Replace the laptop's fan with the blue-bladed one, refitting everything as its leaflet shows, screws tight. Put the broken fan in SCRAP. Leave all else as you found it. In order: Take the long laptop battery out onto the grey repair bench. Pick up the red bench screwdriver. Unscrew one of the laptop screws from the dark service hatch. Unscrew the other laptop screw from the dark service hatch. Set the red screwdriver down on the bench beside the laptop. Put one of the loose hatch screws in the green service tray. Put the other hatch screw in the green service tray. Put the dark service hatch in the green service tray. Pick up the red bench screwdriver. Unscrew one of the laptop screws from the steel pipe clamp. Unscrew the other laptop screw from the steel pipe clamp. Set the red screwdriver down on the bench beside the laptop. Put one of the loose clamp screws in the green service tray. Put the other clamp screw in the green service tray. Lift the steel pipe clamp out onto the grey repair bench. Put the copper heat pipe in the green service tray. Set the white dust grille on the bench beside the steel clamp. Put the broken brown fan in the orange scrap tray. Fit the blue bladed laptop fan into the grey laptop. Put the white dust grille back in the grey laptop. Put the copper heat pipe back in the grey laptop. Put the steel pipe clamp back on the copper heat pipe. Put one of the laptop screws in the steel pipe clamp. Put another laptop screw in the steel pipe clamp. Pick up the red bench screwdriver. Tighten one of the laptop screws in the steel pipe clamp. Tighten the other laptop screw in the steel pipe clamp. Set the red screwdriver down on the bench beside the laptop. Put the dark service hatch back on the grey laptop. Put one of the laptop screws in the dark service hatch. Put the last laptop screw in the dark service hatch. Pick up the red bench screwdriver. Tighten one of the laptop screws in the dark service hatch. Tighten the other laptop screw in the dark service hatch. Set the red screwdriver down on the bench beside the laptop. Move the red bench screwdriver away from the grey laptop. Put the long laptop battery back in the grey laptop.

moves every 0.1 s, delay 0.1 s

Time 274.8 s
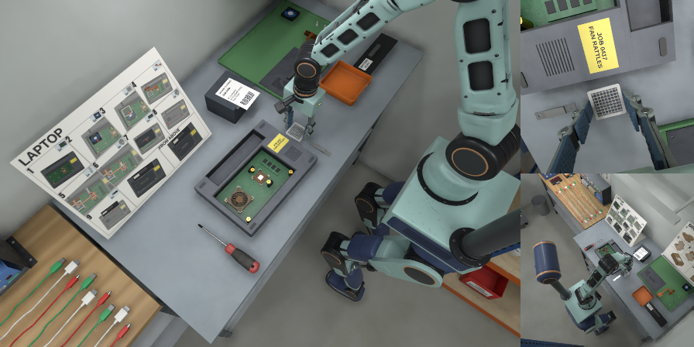C563 R529718398500600500421500562053e581579378

hold
hold
hold
R500500500500500500509
hold
R500500500
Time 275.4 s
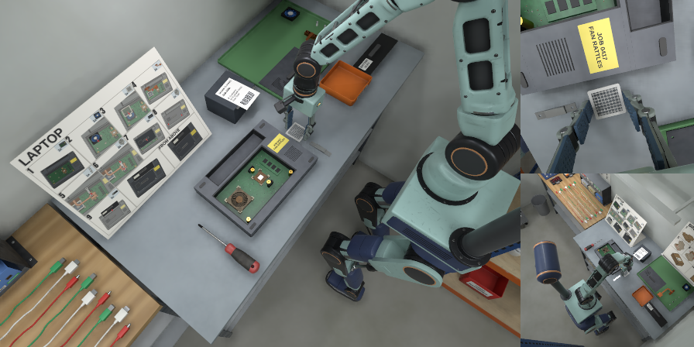C563 R529718397500600500421500562059e581579378

hold
R500495500
R500485500
R498474496
R492466488
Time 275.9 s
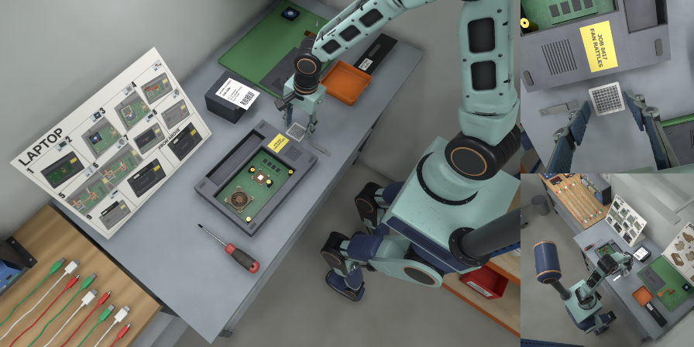C563 R529713397500600500421500562062e582578377

R483468478
R474480467500501499500
R469492460
R467498456500501500500
R468500456500501500500
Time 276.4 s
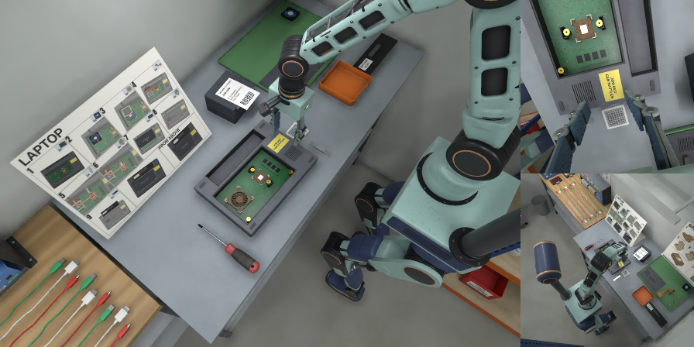C563 R517702381500600500422500563062e583574368

R467500456
R467500456500501500500
R467500456
R467501456500501501500
R467502457
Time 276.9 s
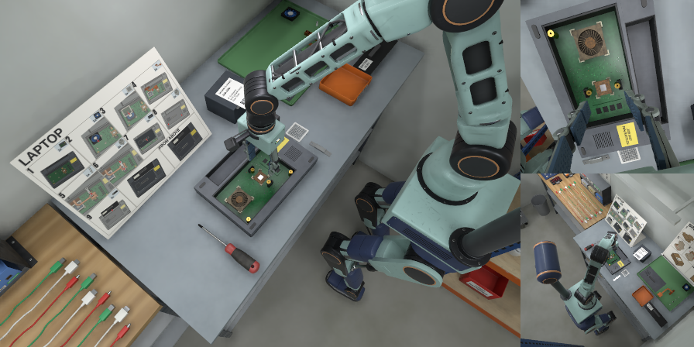C563 R499702357501600500423500564062e570578361

R470505459499501501500
R473513464
R481519474
R491520488
R498515498500500501500
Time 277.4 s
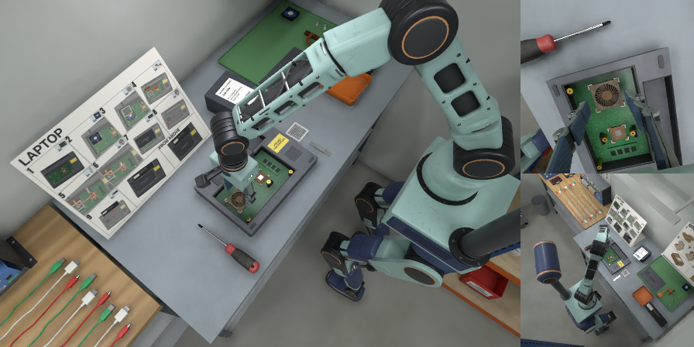C563 R486708339501600500424500565062e557587354

R500508501
hold
hold
hold
hold
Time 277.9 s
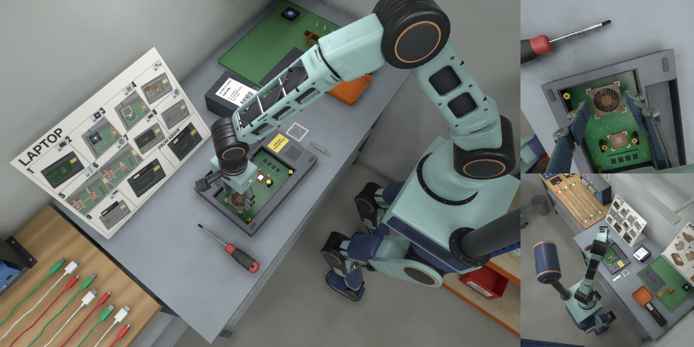C563 R485711339500600500424500565062e555589354

R501504500
R502508500
R501510500
R500508500
R500505500
hold
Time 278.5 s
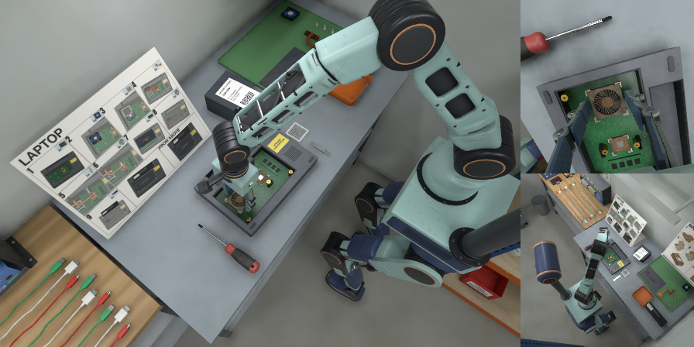C563 R486715339500600500424500565062e553590354

hold
R500499500500500500487
hold
R500500500
hold
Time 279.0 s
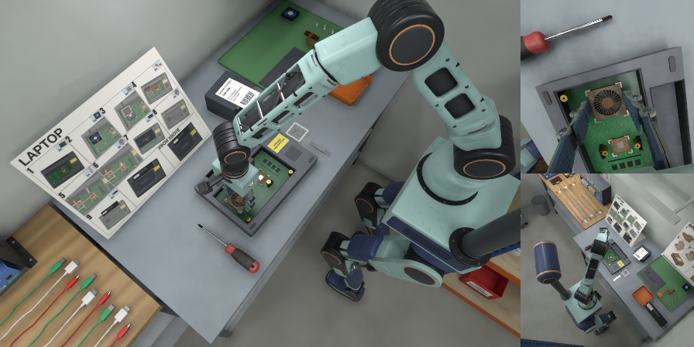C563 R486715339500600500424500565054e553590354

hold
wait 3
R500490500
R501479502500501500500
R508472510500503500500
R517471520500506500500
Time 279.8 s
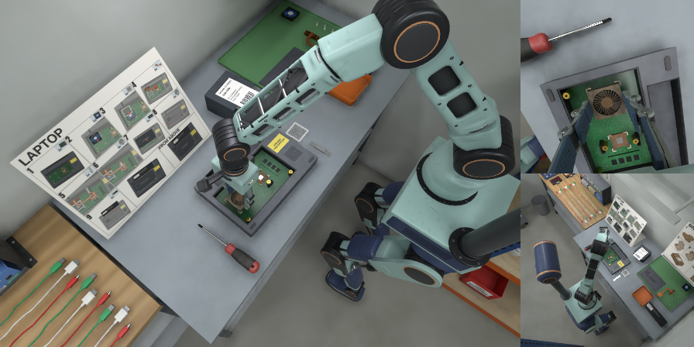C563 R486711339500600500424500566053e555588354

R525479530500512500500
R531490537500518499500
R534498541500520499500
R533500540500518499500
R534500540500518499500
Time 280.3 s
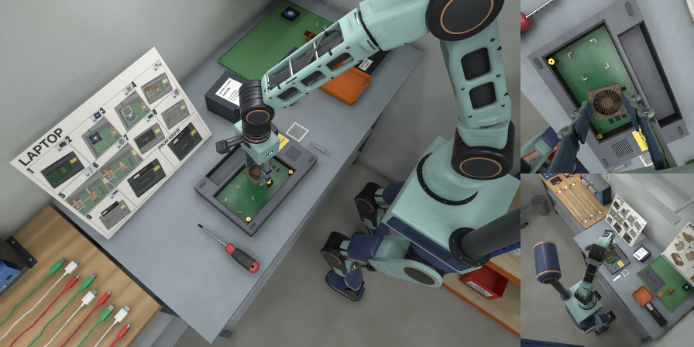C563 R500702356499600500443500582053e570578358

R534500540500518499500
R534500540500517499500
R533500540500517500500
R533499540500518500500
R534499540501518499500
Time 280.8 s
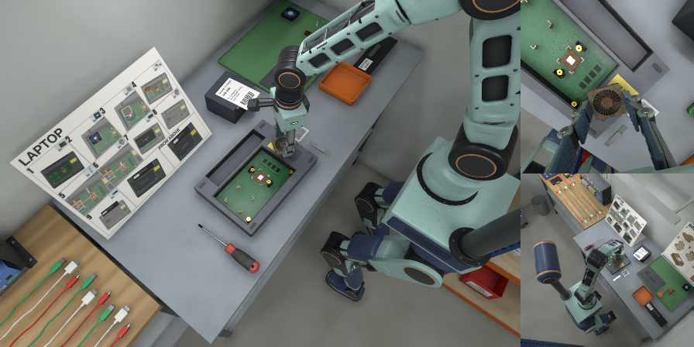C563 R518702378499600499473500596053e581573362

R534500540501517499500
R533500540500517499500
R534500541500518499500
R534500541500518500500
R534500540501517500500
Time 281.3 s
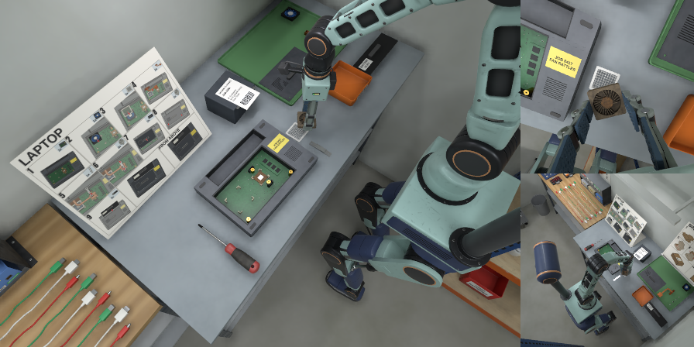C563 R537702400500600499506501600053e589571365

R533500540501517499500
R533500540501518499500
R533500541500518500500
R533500540500517500500
R533501539501518499500
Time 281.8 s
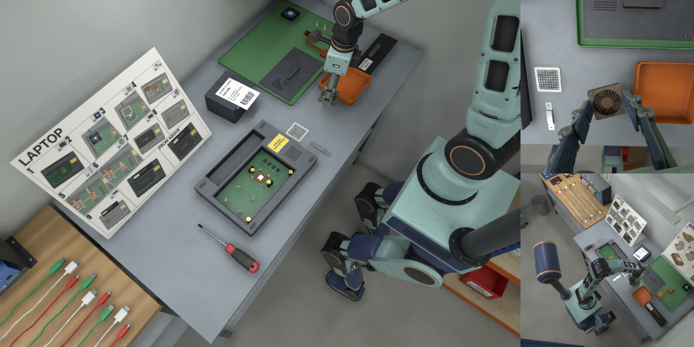C563 R555702422500600499539501592053e594571372

R532504538501517499500
R527508533501514500500
R517513521501509500500
R507515508
R501510501
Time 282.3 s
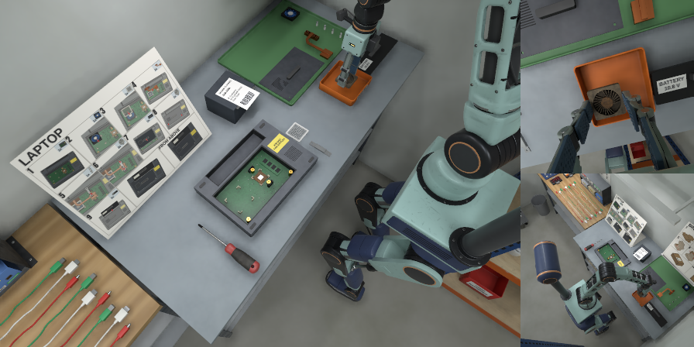C563 R571705440500600499563501578053e595575381

hold
hold
hold
R499492500
R500485502
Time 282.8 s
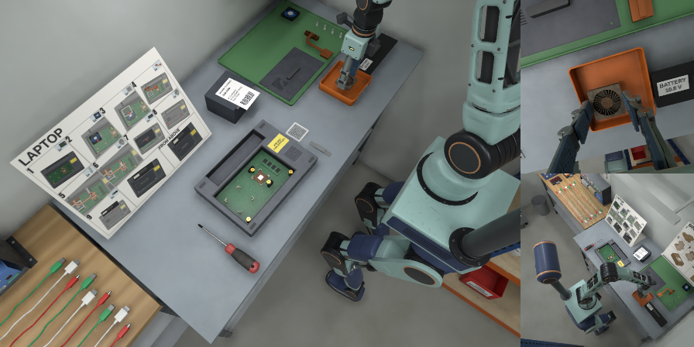C563 R571708440500600500563500578053e595576382

R502490508500499500500
R504501513499498500500
R503510510
R501512504
R500508500
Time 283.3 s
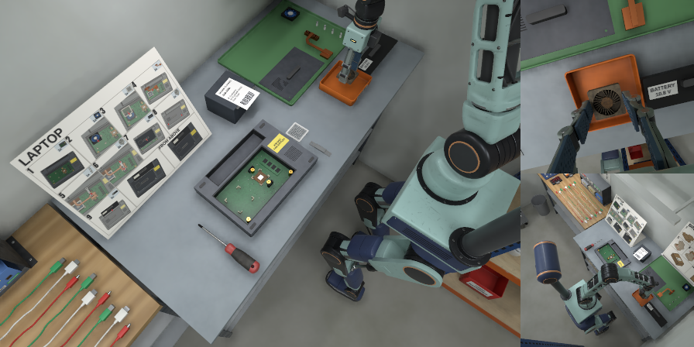C563 R572706444500600499561501579053e595576384

hold
hold
hold
R500502500
R500504501
R500505502
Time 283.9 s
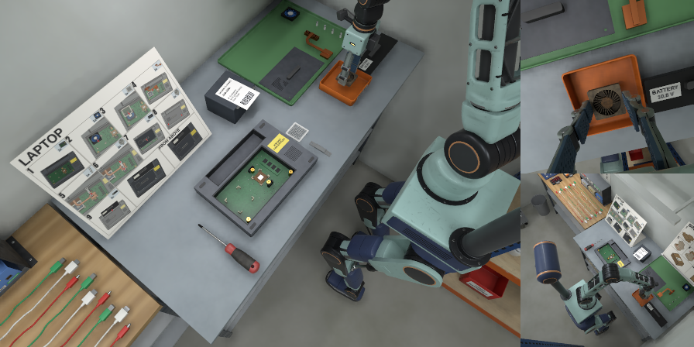C563 R572708444500600500561500579053e595577385

R500504502
R500504501
R500505501
R500506500
R500505500
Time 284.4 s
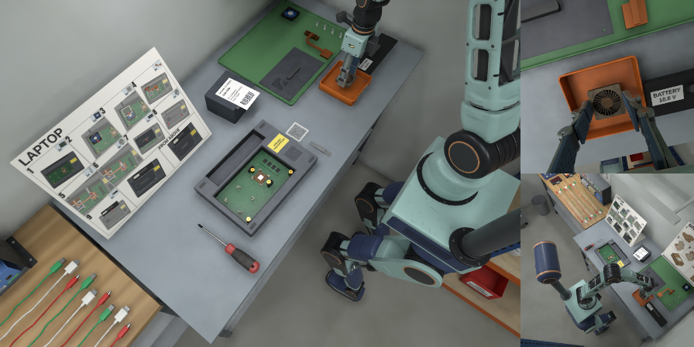C563 R572711445500600500561500579053e594579387

R500505500
R500505500
R500506500
R500505500
R500505500
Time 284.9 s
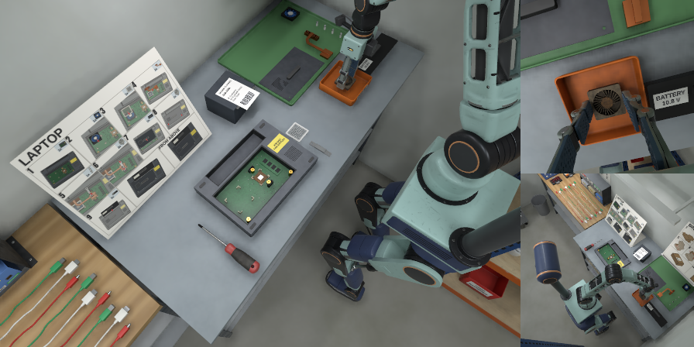C563 R572714445500600500561500579053e593580389

R500505500
R500505500
R500505500
R500506499
R500500500
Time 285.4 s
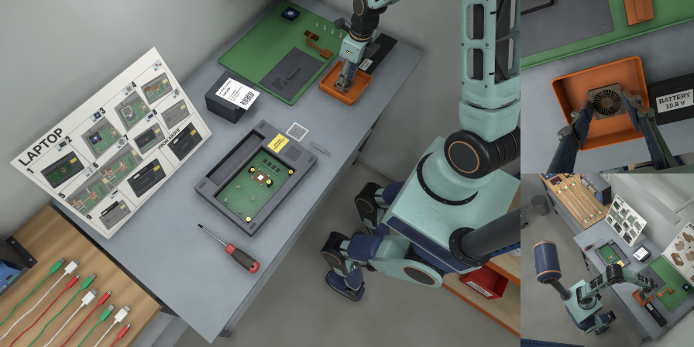C563 R572716445500600500561500579053e593581390

hold
hold
hold
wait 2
R500500500500500500515
R500500500500500500509
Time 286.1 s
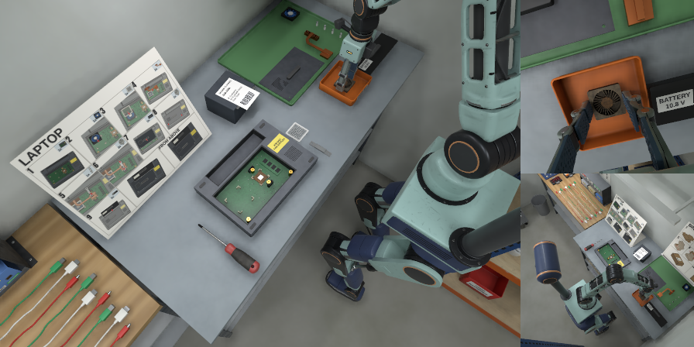C563 R572716445500600500561500579053e593581390

hold
hold
R500498500
R500490500
R500480501500501500500
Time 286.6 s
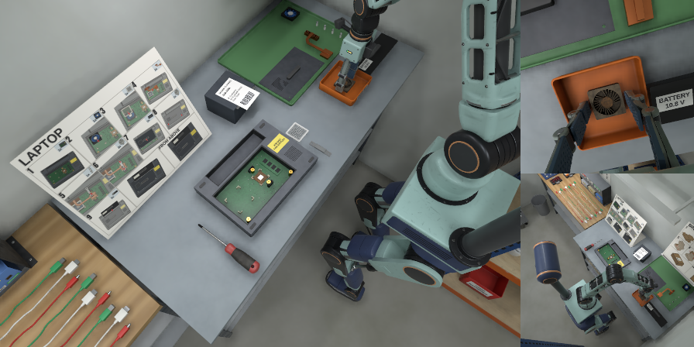C563 R572715445500600500561500579062e593581390

R498471506500504501500
R495469513500509502503
R492478519499522505500
R491490521498534508500
R490497525499539509500
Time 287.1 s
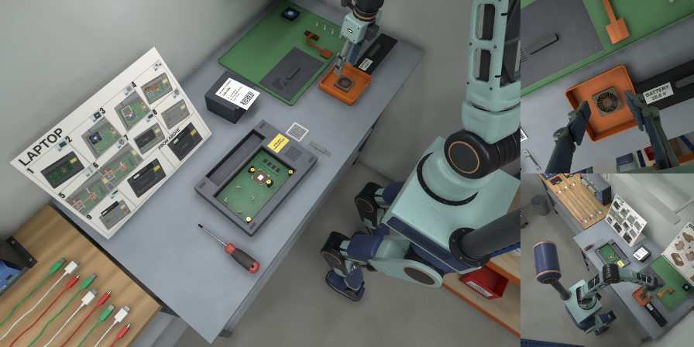C563 R569702451494600500578504562062e595577386

R488500528499540509503
R487501530499540509503
R487501531499540510500
R487500532500540510500
R487501532500540509500
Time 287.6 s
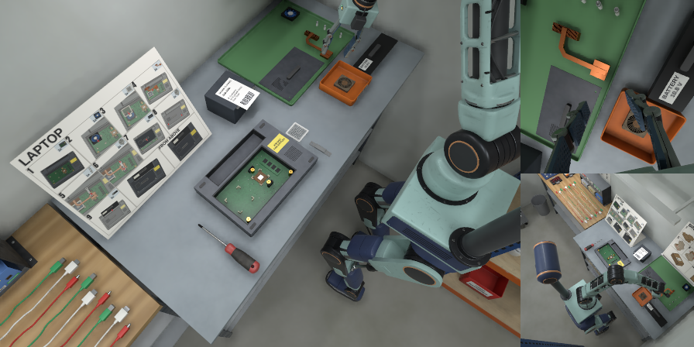C563 R563702467479598507597521492065e593582392

R486502532499540509500
R485502533498540510500
R484502533495538513500
R484502533492537515500
R485503534490535517500
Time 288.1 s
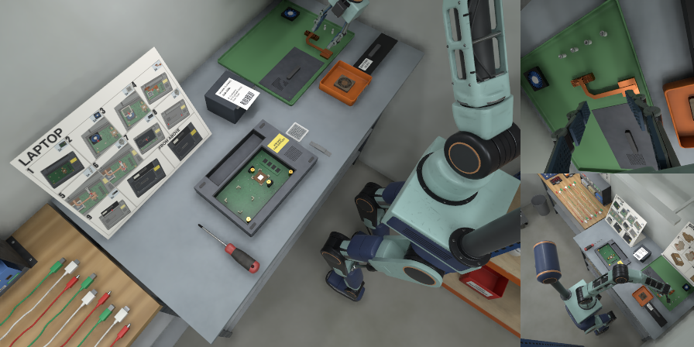C563 R555703485470593519560534427065e588589397

R483503534490535517500
R482504535490536517500
R481503534490536518500
R482503536490536518500
R482504535490535517500
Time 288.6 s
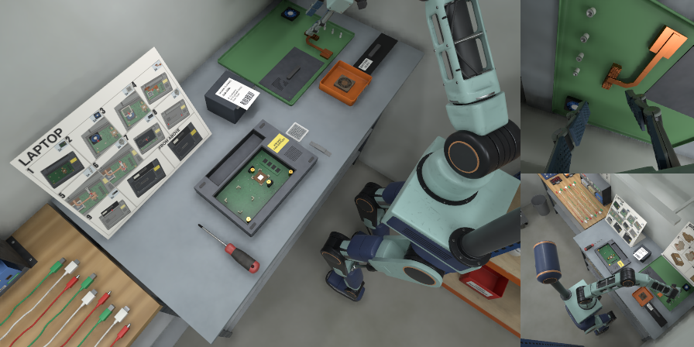C563 R546705504456586526490524403065e586601408

R482505534490536517500
R482505532491534516500
R481507533495522511500
R479510534498509505500
R483511527
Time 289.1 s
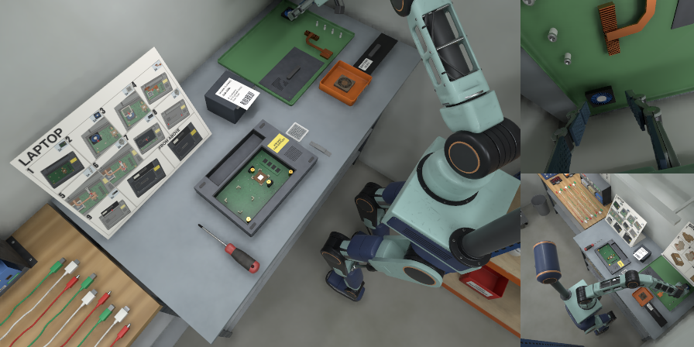C563 R535708522452579537439500421065e582615415

R488508518
R495503509
hold
hold
hold
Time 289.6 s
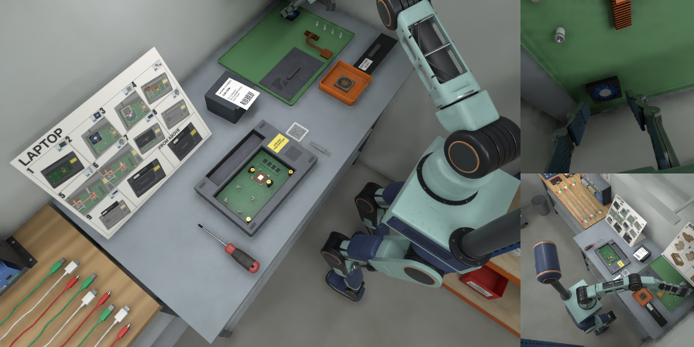C563 R531711529452579538438500421065e581628420

R499507500
R499512499
R500510499
hold
hold
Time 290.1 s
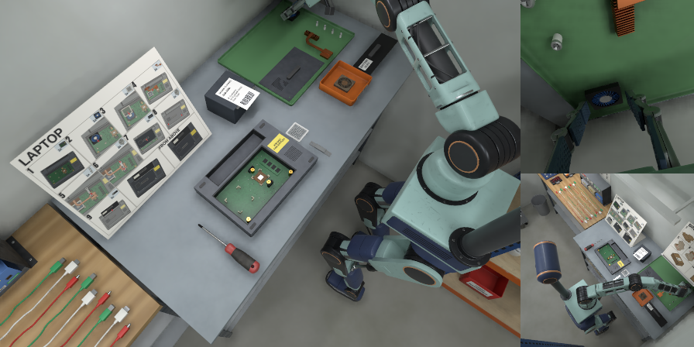C563 R531714528451579538438500421065e580629420

R500500500500500500484
hold
hold
hold
hold
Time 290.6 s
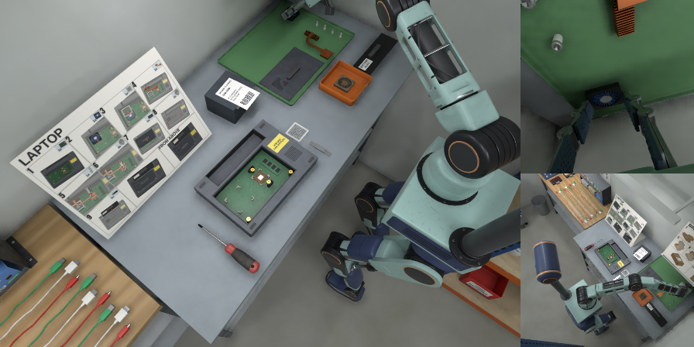C563 R531714528451579538438500421053e581629420

hold
R500500500500500500495
R500497500
R500494500
R500492500
R500492500
R500495500
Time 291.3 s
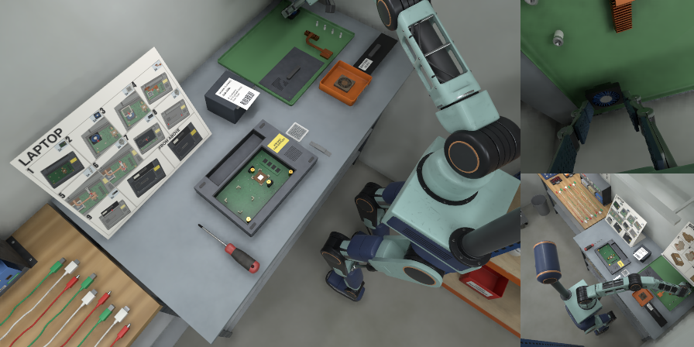C563 R531712528451579538438500421053e580628420

hold
hold
R505496492
R512493481
R517488469
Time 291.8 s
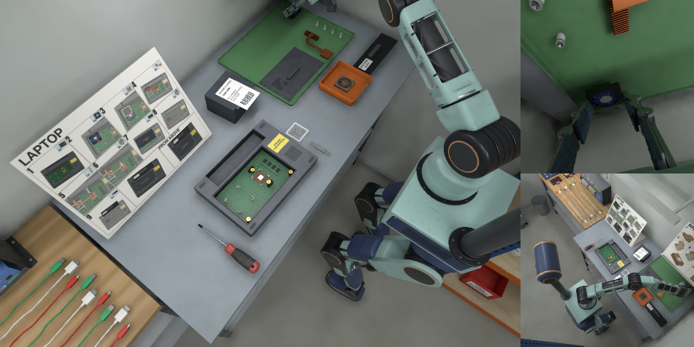C563 R533710526451579538438500421053e581625419

R519488460499499500500
R515489453499495499500
R510492449499491499500e510462478
R502495448499489500500
R496497448499487500500
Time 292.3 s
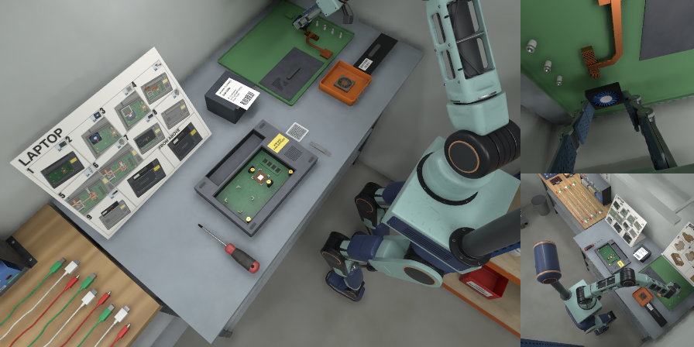C563 R540705502449578535445501417053e586601408

R495498447499486500500
R495498446499486500500
R495498447499487500500
R494498448499487500500
R494498447499486499500
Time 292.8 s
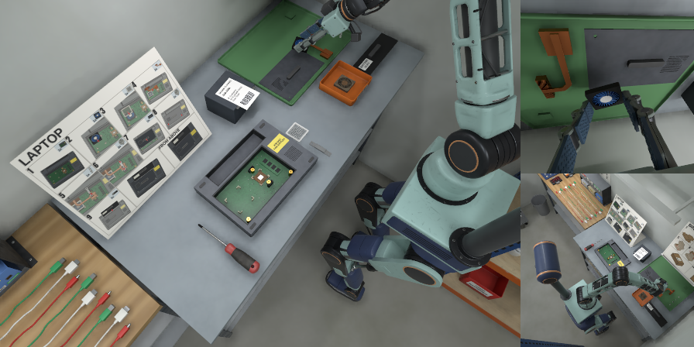C563 R537703474442578522466501406053e592588398

R494498447499486500500
R493498447499486500500
R493498448499486500500
R491498447499486500500
R489498448499486500500
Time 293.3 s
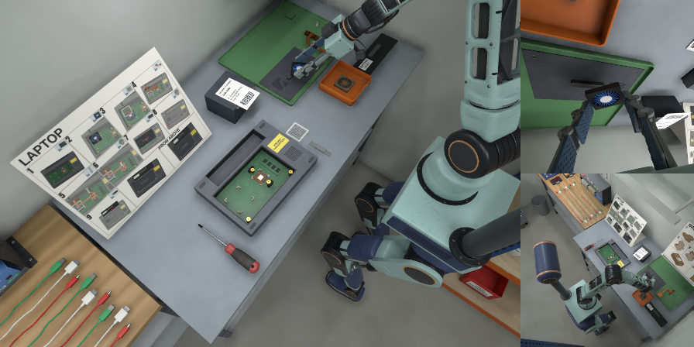C563 R534702445439579507490501401053e595579389

R488499449499487500500
R486499449499487500500
R484499449499486500500
R482499450499486500500
R480500451499487500500
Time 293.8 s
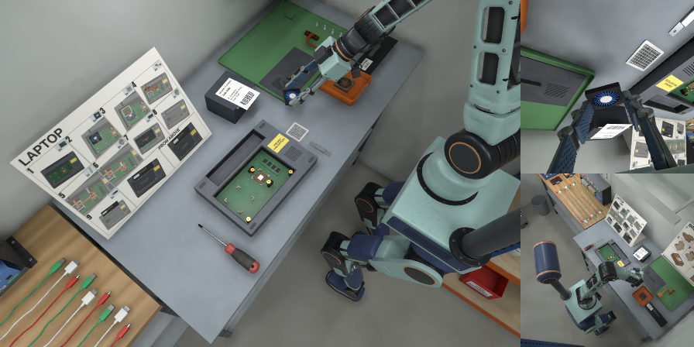C563 R526702417439579491515500401053e595575380

R479500452500487500500
R477500452500487500500
R477500453500487500500
R477500454500487500500
R476500454499487500500
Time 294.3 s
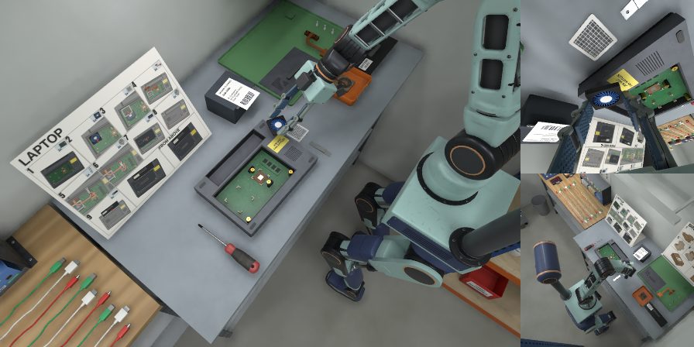C563 R514702391443579477538501408053e590573375

R476500454499487500500
R476500453500487500500
R476500453500487501500
R476500453500487501500
R477501454500487500500
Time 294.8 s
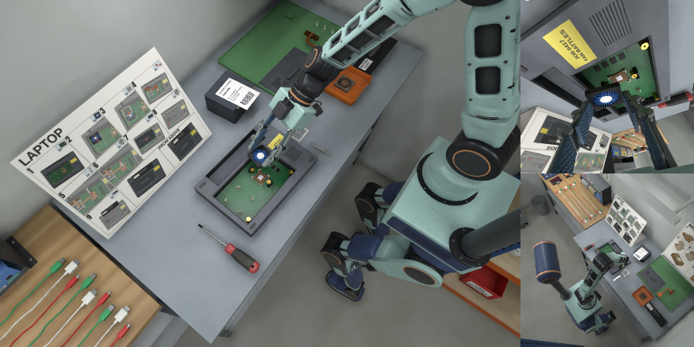C563 R500702365451579463560500420053e583575371

R477502455500488500500
R478507457499488500500
R481512462499490501500
R489517478500494501500
R496517493
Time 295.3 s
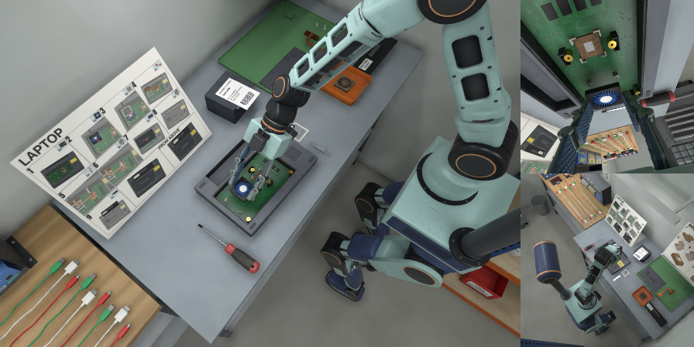C563 R489706343460579453576500435053e571580368

R500511501
hold
hold
hold
hold
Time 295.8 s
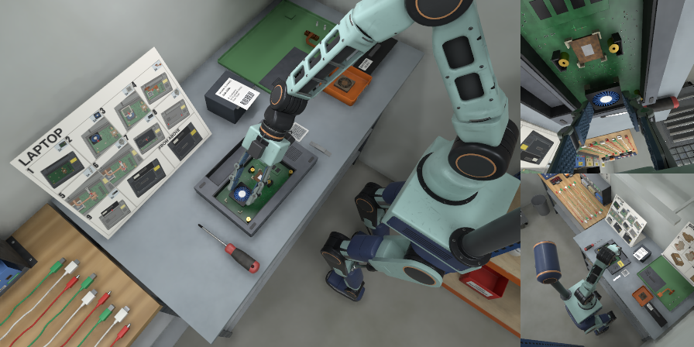C563 R489710343460579454576500435053e567583370

R499500498
R497501497
R496501497
R497501497
R497501497
R497501497
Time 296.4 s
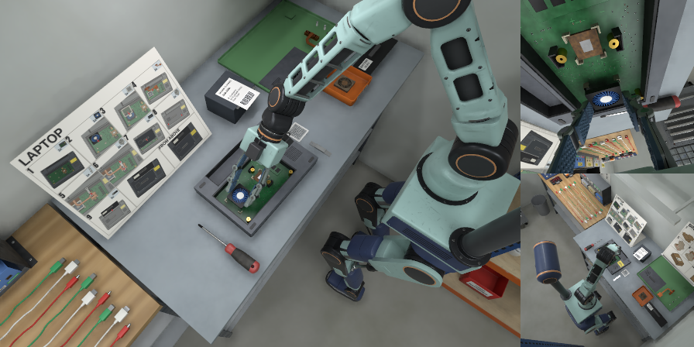C563 R487710341460579454576500435053e566584369

R498503498
R500505499
R500505499
R500505500
R500505501
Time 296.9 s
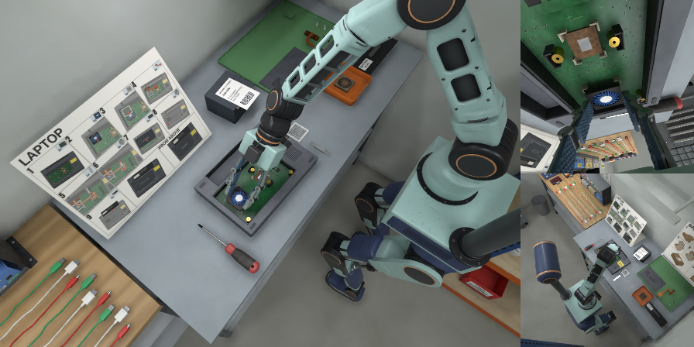C563 R486712340460579454576500435053e565585370

R500499499
hold
hold
hold
hold
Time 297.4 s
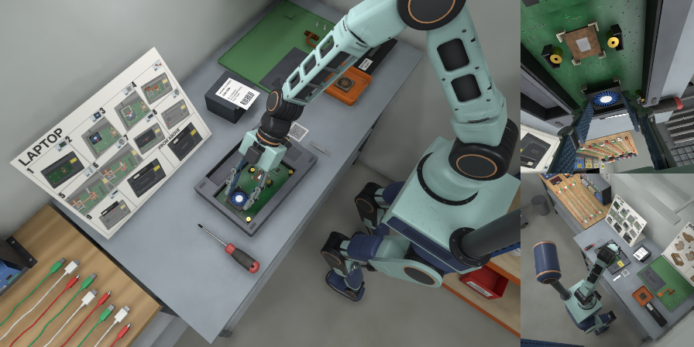C563 R487712340460579454576501435053e565585370

hold
R500499501
hold
R500499501
R500499501500501500500
hold
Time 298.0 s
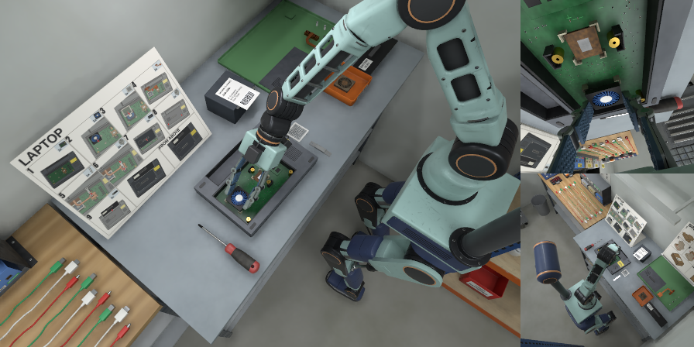C563 R487712340460579454576500435053e565585370

hold
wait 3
R500501499
R500504499
R500505500
R500505500
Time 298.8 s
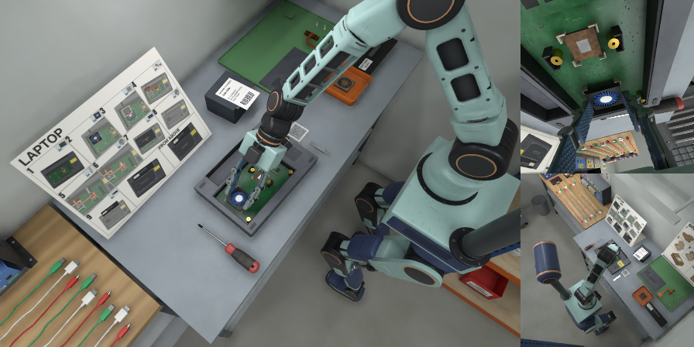C563 R487713340459579454575500434053e565585370

R500505500
R500505500
R500504500
hold
R500500500
hold
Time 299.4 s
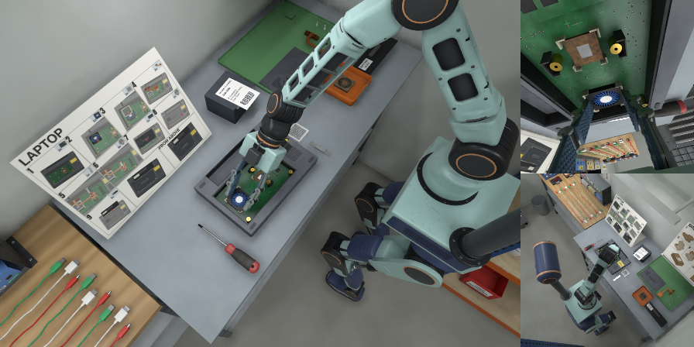C563 R486715340459579454575500434053e564587372

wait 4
R500500500500500500515
R500500500500500500511
hold
hold
R500494500
